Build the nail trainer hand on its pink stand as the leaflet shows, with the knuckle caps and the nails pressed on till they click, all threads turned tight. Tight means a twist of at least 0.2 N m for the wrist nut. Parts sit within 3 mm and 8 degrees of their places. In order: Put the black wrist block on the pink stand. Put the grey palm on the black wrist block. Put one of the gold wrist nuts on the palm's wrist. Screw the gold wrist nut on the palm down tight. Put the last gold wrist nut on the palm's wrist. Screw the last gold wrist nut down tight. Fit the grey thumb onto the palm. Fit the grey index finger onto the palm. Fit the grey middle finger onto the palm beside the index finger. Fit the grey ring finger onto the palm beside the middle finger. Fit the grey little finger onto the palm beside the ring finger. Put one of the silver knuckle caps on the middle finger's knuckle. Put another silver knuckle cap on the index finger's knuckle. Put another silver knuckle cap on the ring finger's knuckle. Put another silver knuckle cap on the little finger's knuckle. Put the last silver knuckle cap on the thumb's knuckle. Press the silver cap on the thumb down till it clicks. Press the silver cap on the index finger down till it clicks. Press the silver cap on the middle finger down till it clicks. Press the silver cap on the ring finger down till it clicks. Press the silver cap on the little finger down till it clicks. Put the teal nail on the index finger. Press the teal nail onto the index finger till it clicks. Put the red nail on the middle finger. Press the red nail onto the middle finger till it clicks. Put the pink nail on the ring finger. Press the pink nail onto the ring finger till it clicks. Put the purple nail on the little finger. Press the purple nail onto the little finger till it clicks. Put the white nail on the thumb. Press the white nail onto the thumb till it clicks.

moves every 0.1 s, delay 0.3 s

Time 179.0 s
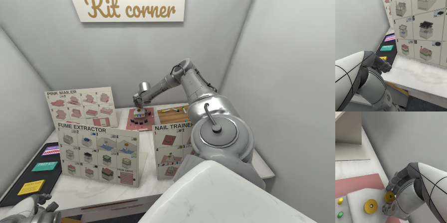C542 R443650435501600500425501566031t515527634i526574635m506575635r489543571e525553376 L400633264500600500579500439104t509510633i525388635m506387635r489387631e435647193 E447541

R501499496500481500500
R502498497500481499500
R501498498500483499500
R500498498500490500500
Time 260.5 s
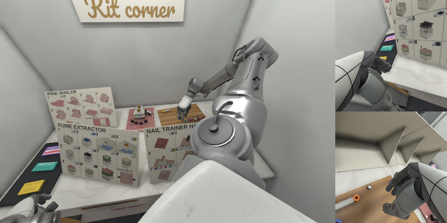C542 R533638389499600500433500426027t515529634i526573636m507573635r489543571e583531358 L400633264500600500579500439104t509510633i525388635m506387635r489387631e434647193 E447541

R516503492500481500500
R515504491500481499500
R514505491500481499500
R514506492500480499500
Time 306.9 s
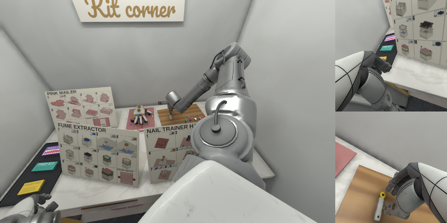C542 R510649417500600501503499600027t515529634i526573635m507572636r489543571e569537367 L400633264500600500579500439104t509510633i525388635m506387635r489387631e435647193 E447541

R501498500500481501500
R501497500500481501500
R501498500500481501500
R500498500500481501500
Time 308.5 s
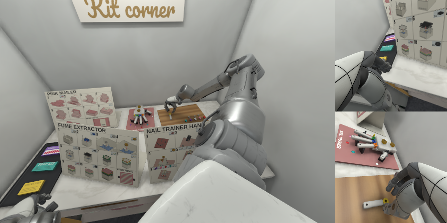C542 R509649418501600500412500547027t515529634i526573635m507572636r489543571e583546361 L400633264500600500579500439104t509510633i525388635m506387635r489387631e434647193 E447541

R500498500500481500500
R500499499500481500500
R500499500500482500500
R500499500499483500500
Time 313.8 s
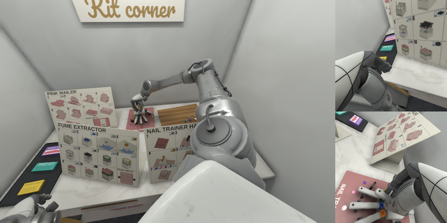C542 R447639408500600499403501524010t516535634i525563635m507562635r489547560e546554375 L400633264500600500579500439104t509510633i525388635m506387635r489387631e435647193 E447541

R496507498t501522492
R499502498500501501500t501522492
Rt501522492
R501499498501500500500t501522492
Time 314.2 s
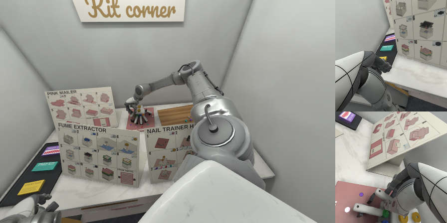C542 R437644407501600499404501529010t516535634i525563635m507562635r489547560e535556376 L401633264500600500579500439104t509510633i525388635m506387635r489387631e435647193 E447541

Rt501522492
R500498499t501522492
R499498498t501522492
R498501493500498501500t501522492
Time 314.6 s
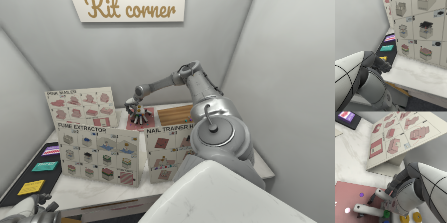C542 R437645407500600500405500530010t516536634i525563635m507562635r489547560e534556376 L400633264500600500579500439104t509510633i525388635m506387635r489387631e435647193 E447541

R496503489501496502500t501522492
R497505491t501522492
R499505496t500522492
R500504498t500522492
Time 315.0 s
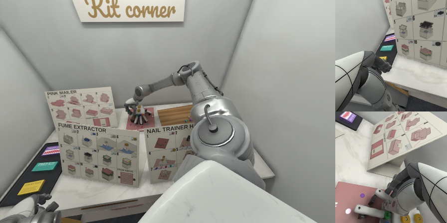C542 R436645406499600500404499528010t516536634i525563635m507562635r489547560e534556376 L400633264500600500579500439104t509510633i525388635m506387635r489387631e435647193 E447541

R500504498t500522492
R500504498t500522492
R500503499t500522492
Rt500522492
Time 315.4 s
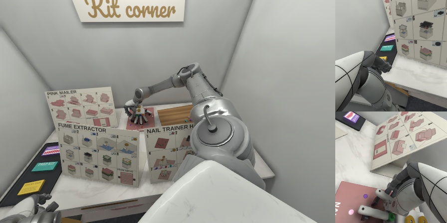C542 R436648405498600500404498527010t516536634i525563635m507562635r489547560e534558376 L400633264500600500579500439104t509510633i525388635m506387635r489387631e435647193 E447541

Rt500522492
R501499498t500522493
Rt500522493
Rt500522492
Rt500522492
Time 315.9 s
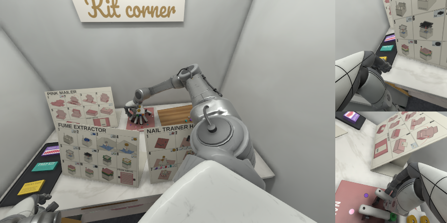C542 R436649405498600500404498527010t516536634i525563635m507562635r489547560e534560376 L400633264500600500579500439104t509510633i525388635m506387635r489387631e435647193 E447541

R500501498t500522492
R500505498t500522492
R500508499t500522492
R500508499t500522492
R500505499t500522492
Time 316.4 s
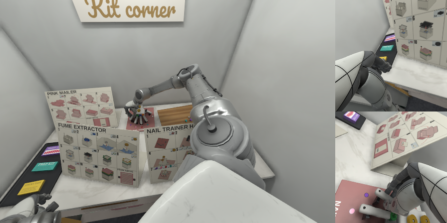C542 R436650405498600500404498527010t516536635i525563635m507562635r489547560e534560376 L400633264500600500579500439104t509510633i525388635m506387635r489387631e435647193 E447541

Rt500522492
Rt500522492
Rt500522492
Rt499522492
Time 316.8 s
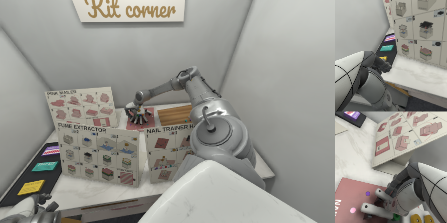C542 R436653405498600500404498527010t516535635i525562635m507562635r489547560e533562375 L400633264500600500579500439104t509510633i525388635m506387635r489387631e435647193 E447541

R501501498t500512497i499495499m500495498
Rt500501500i500501500m500500501
Rt500499500m500501500
hold
Rt500499500i500501500m500501499
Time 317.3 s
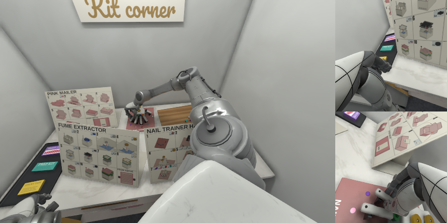C542 R435653405498600500404498527011t516535635i525562635m507562635r489547560e533563376 L400633264500600500579500439104t509510633i525388635m506387635r489387631e435647193 E447541

Rt500499500i500502500
Rt499495499i500506500m500505499
Ri500507500m500506500r500498505
Ri500506500
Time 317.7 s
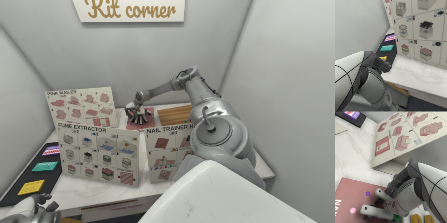C542 R436653405498600500404498527014t516533635i525563635m507563636r489547560e533563375 L400633264500600500579500439104t509510633i525388635m506387635r489387631e435647193 E447541

Ri500502500r500499506
R501495498t499495501i500499500r500499506
R501487498500500499500r500499505
R504476498499499498500t499494502r500499504
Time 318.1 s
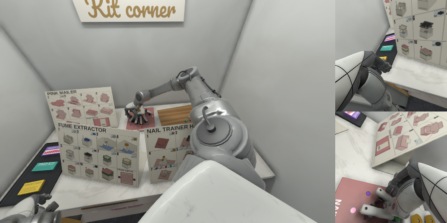C542 R436653405498600500404498527020t516533633i525570635m507569635r489545564e533563375 L401633264500600500579500439104t509510633i525388635m506387635r489387631e435647193 E447541

R508466496500497499500t500499501
R519467492500493500500t500502500i500501500
R535474488500488500500
R547484485499484500500
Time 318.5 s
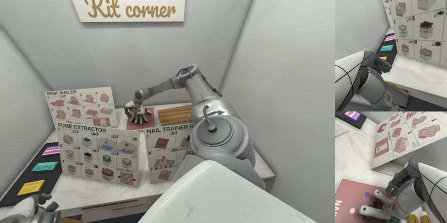C542 R436649405500600500403500526025t515529634i525570635m507570635r489544570e534559376 L401633264500600500579500439104t509510633i525388635m506387635r489387631e435647193 E447541

R551491484499483500500t500501500
R551496483499482500500
R551499483499482500500
R551500483499482500500
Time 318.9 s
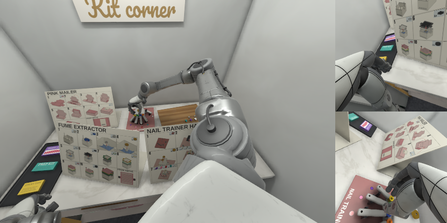C542 R449638401500600501401500511024t515530634i525570635m507570635r489544571e549553374 L401633264500600500579500439104t509510633i525388635m506387635r489387631e435647193 E447541

R551500483499483499500
R552499482499483499500
R552499482499482500500
R552500483499482500500
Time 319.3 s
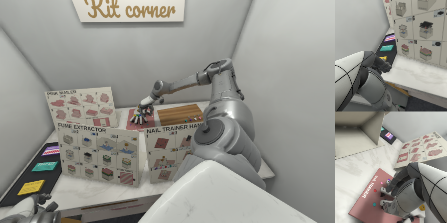C542 R470637394500600500401500485023t515531634i525570635m507570635r489544571e566552369 L400633264500600500579500439104t509510633i525388635m506387635r489387631e435647193 E447541

R552500483500482500500
R551500483500483500500
R551501483499483499500
R552503483499482499500
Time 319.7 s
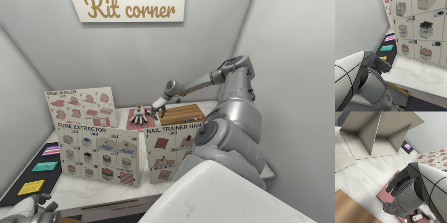C542 R491637387500600500408500461023t515531634i525570635m507570635r489544571e578546363 L400633264500600500579500439104t509510633i525388635m506387635r489387631e435647193 E447541

R551506483499482499500
R547512485499484500500
R540519487500485500500
R528521490500487499500
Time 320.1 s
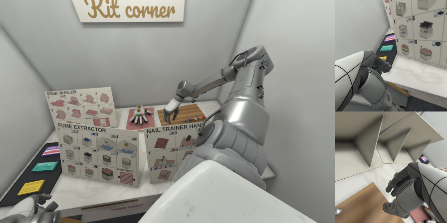C542 R513638381500600500421500439023t515531634i525570635m507570635r489544571e585537358 L400633264500600500579500439104t509510633i525388635m506387635r489387631e434647193 E447541

R515520494500491499500
R506514497500495499500
R502506498500497499500
hold
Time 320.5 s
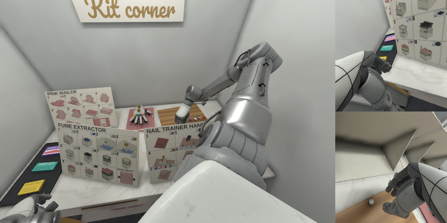C542 R529645376499600500435500424023t515531634i525570635m507570635r489544571e587535356 L400633264500600500579500439104t509510633i525388635m506387635r489387631e434647193 E447541

R500499498500500500500
hold
R501499499
R502501498
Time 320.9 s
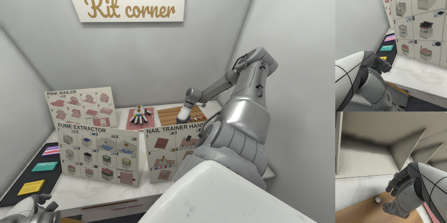C542 R530649375500600500440500420023t515531634i525570635m507570635r489544571e587539357 L400633264500600500579500439104t509510633i525388635m506387635r489387631e434647193 E447541

R504504496
R504509494
R504514494
R504517495
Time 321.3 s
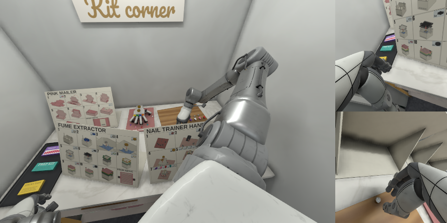C542 R531649375500600500439500420023t515531634i525570635m507570635r489544571e587539357 L400633264500600500579500439104t509510633i525388635m506387635r489387631e434647193 E447541

R502517497
R501514498
R500510499
R500506499
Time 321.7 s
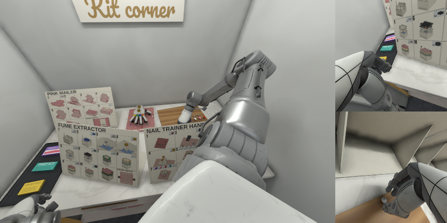C542 R532655373500600500439500420023t515531634i525570635m507570635r489544571e587542358 L400633264500600500579500439104t509510633i525388635m506387635r489387631e434647193 E447541

hold
hold
Rt500502500i500499500m500498500
Rt501505500i500496500m500495500
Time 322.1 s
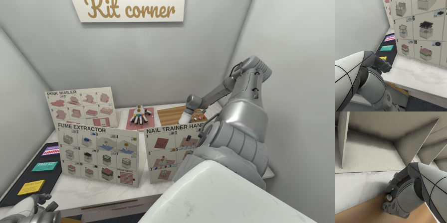C542 R532660373500600499439500420023t515531634i525570635m507570635r489544571e587546358 L400633264500600500579500439104t509510633i525388635m506387635r489387631e434647193 E447541

Rm500495500
Rt501505500i500496500m500495500
Rt501505500i500496500m500495500
Rt501505500i500496500m500495500
Rt501505500i500495500m500494500
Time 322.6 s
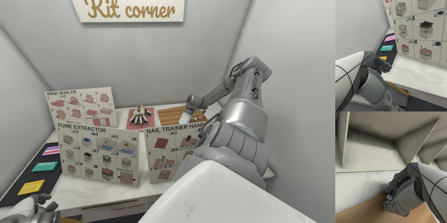C542 R533660373500600500439500420015t516535634i525567635m507565635r489544571e587546359 L400633264500600500579500439104t509510633i525388635m506387635r489387631e434647193 E447541

Rt500501500i500495500m500499500
Rt501505498i500499499m500498498
Rt501510496i499498498m499496497r500500498
Rt502515495i499496498m499494497r500500497
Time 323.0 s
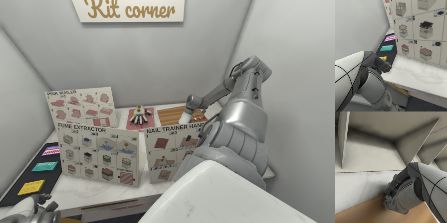C542 R533660373500600500439500420008t516537635i526563636m507560636r489544571e587546359 L400633264500600500579500439104t509510633i525388635m506387635r489387631e434647193 E447541

Rt501513496i499494498r500500497
Rt501512497r500500497
Rt500510497i498492497r500500497e495497503
Rt500510496r500500497e491494505
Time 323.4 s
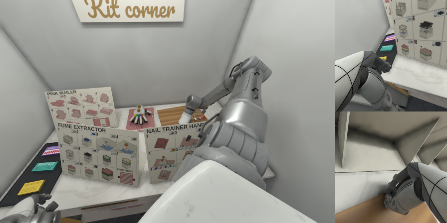C542 R533660373500600500439500420005t517540634i526564635m506559635r489544569e587546358 L400633264500600500579500439104t509510633i525388635m506387635r489387631e434647193 E447541

Rt500510496r500500497e491494505
Rt500511497r500501497e492494504
Rt500511497m500497499r500501497
Rt500511497r500501497e492495504
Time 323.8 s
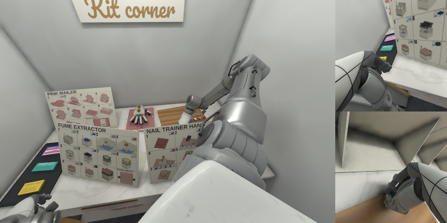C542 R532660373500600500439500420005t517540634i526564635m506558634r489544565e585545360 L400633264500600500579500439104t509510633i525388635m506387635r489387631e434647193 E447541

Rt500511497r500501498
Rt500511496e490495505
Rt500511496r499501499
Rt500511496e491495504
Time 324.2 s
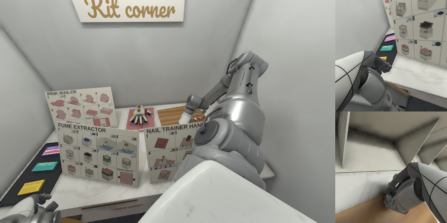C542 R533660373500600500439500421005t517540634i526564635m506558635r489545561e582542361 L400633264500600500579500439104t509510633i525388635m506387635r489387631e434647193 E447541

R501500498t500511496e489494505
R500496499t499510496e492493503
R500490498t499510496e499492499
R500482498500501500500t499510497
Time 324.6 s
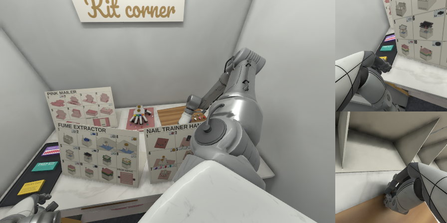C542 R533660373500600500439500421005t517540634i526564635m506558635r488546560e580540362 L400633264500600500579500439104t509510633i525388635m506387635r489387631e434647193 E447541

R499473499500504500500t499510497
R496469501500509500500t499511497
R492470503500514500500t499511497
R487474505500517500500t499511497
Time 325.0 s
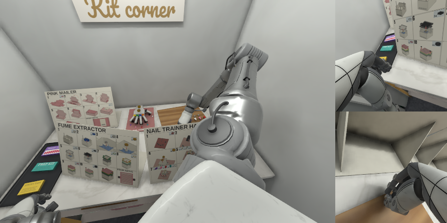C542 R532655373500600500438500421005t517540634i526564635m506558635r488546560e579536361 L400633264500600500579500439104t509510633i525388635m506387635r489387631e435647193 E447541

R482478507500518500500t499511497
R479483509500519500500t499511496i498491497
R477486510500519500500t499510497m500498499
R476489510500518501500t499510497
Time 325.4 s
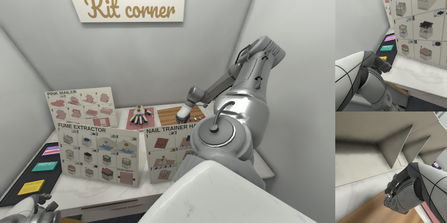C542 R528644375500600500423500436004t517540634i526564635m506557634r488546560e586530356 L400633264500600500579500439104t509510633i525388635m506387635r489387631e434647193 E447541

R475492510501518501500t498509497
R475494511501518501500t499510496
R475496510500518500500t498510496
R474497511500519500500t498510497m500499500
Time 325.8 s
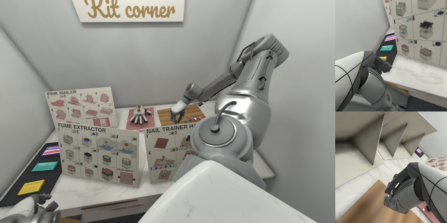C542 R518639380500600500409500459002t517541634i525564635m506554633r488546560e587529354 L400633264500600500579500439104t509510633i525388635m506387635r489387631e434647193 E447541

R474498511501519501500t498510497
R474499511501518501500t498510497
R474499511501518500500t498510497i499490497
R474498511501519500500t498510497
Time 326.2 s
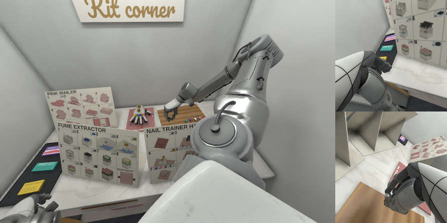C542 R508638385501600499401501485002t517541634i525564635m506554633r488546560e585530356 L400633264500600500579500439104t509510633i525388635m506387635r489387631e434647193 E447541

R474498511501519500500t498510497
R474499510501518500500t498511497
R473499510501518500500t498511497
R473498511501518500500t498511497
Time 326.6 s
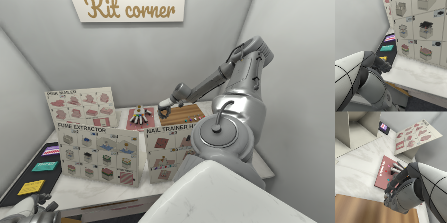C542 R497638391500600499401501512002t517540634i526564635m506553633r488546560e581531359 L400633264500600500579500439104t509510633i525388635m506387635r489387631e435647193 E447541

R474497511501518500500t498511496e470493512
R474497511501519500500t498511496e471495511
R476499510501519500500t498511496e470499511
R475499511502518500500t498510497e471500510
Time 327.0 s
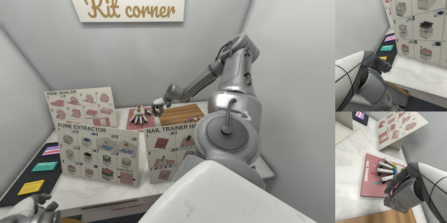C542 R485638396500600499407500538002t517541634i526564636m506553633r488546560e571530364 L400633264500600500579500439104t509510633i525388635m506387635r489387631e435647193 E447541

R475500511501518500500t498510497e470504510
R474500510501518499500t498510497i498489497e472504509
R474500510501518499500t498511497e470507509
R474502510501518499500t499511496e470511509
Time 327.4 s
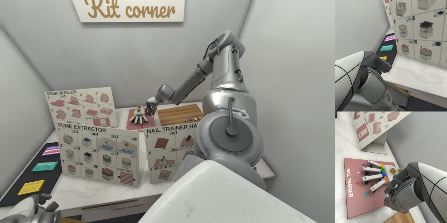C542 R475637401500600499421500561002t517541634i526564636m506553633r488546560e560528368 L400633264500600500579500439104t509510633i525388635m506387635r489387631e435647193 E447541

R474503510501519500500t499511496i497490496e470511508
R475504510501519500500t499511496e468513507
R475506510501518500500t499511496e468518507
R478510508501517500500t499511496e471521506
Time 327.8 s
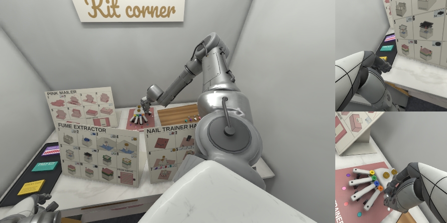C542 R464638407500600499440501580001t517541634i527564636m506553633r488546560e548530372 L400633264500600500579500439104t509510633i525388635m506387635r489387631e435647193 E447541

R484513505501515500500t499511497e475521504
R491513502501511499500t499511497e481519503
R496506500501506499500t499511497e489511502
R500501499t499507497i499492497m500501500e495504501
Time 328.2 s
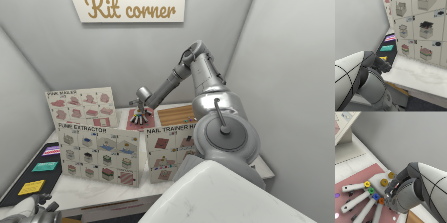C542 R454642411500600499463500593002t517541634i526564636m506553633r488546560e536536375 L400633264500600500579500439104t509510633i525388635m506387635r489387631e435647193 E447541

Rt499504498i499494498m500503501e498502500
Rt499504498r501500501
Rt499505499r501499502
R498500498t499506499
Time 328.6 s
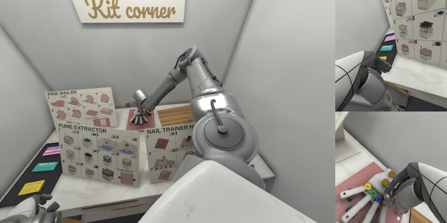C542 R453645412501600500471500596002t517540634i526564635m506554633r488546560e532541375 L401634264500600500579500439104t509510633i525388635m506387635r489387631e435647192 E447541

R494503496500500501500t499506499r500499502
R493505496t499506498
R496506497t499506498
R499505498t499506498
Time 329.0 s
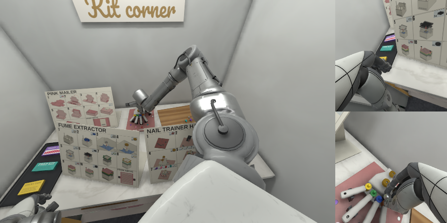C542 R452645411500600500470500596004t517539635i526563635m506556634r489545562e531541375 L400633264500600500579500439104t509510633i525388635m506387635r489387631e435647193 E447541

R500504499t499506498
R500504499t499506498
R500505498t499506498
R501504498t499506498
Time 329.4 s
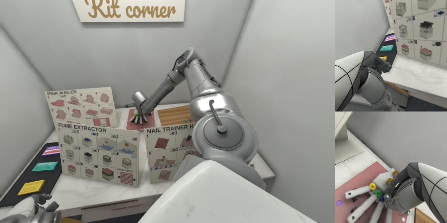C542 R450648411500600500470500595004t517539635i526563635m506556634r489545563e530543375 L400633264500600500579500439104t509510633i525388635m506387635r489387631e435647193 E447541

Rt499506499
R501500499t499507498m500499500
Rt499508498i499493498r500501499
Rt499509497i498492498m500498499
